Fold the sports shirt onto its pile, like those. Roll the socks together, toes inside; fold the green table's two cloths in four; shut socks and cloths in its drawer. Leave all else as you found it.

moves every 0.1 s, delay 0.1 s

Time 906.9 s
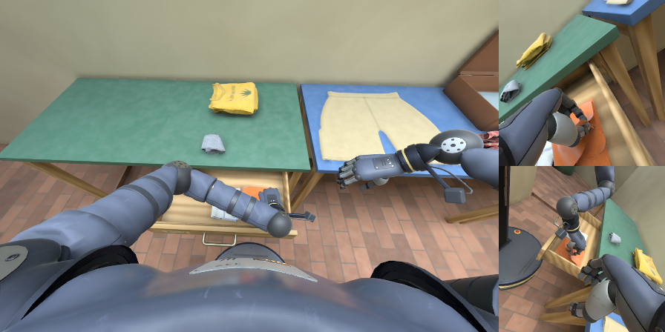C558 R581616304501600500401501514044t514518624i521576625m504576625r487577622l472579609e640549237 L524664308500599510504510401000t516460623i517444624m507455563r490457556l478458551e450601304 E503558

L502506496498504500500
L502506495498504500500
L502506495498504500500
L502506496498503500500e501498501
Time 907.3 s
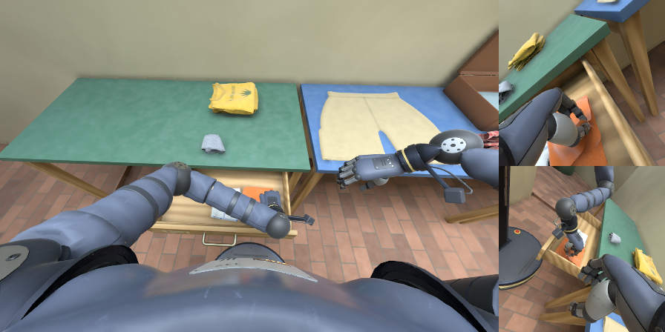C558 R581616304501600500401501514044t514518624i521576625m504576625r487577622l472579609e640549237 L525667306500600507499507400000t516460623i517444624m507455563r490457556l478458551e450601303 E503558

L502506496498503500500
hold
hold
L500500500
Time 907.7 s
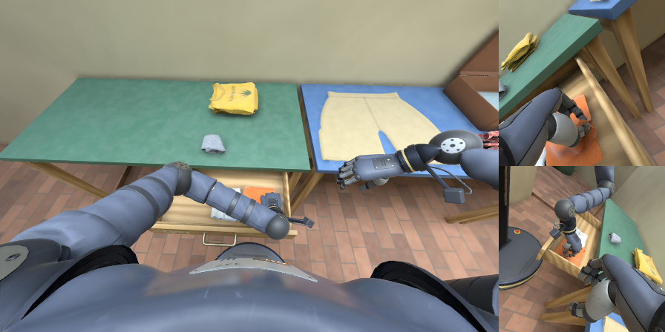C558 R581616304501600500401501514044t514518624i521576625m504576625r487577622l472579609e640549237 L525669305500600505496505400000t516460623i517444624m507455563r490457556l478458551e450601304 E503558

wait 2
L500502500499500500500
L501504501498500500500
L501505501498500500500
L501505501498500500500
L501505501498500500500
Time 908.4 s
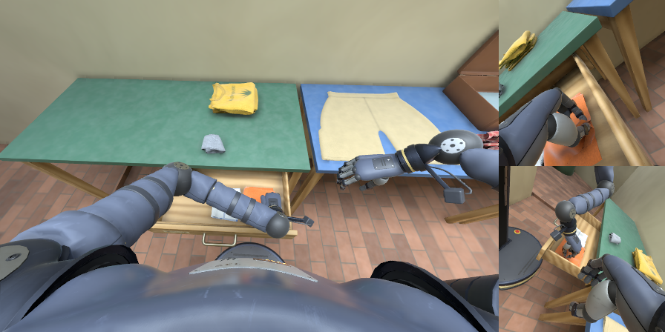C558 R581616304501600500401501514044t514518624i521576625m504576625r487577622l472579609e640549237 L526670305500600503496503400000t516460623i517444624m507455563r490457556l478458551e450601303 E503558

L501505501498500500500
L500503500498500500500
L500501500
hold
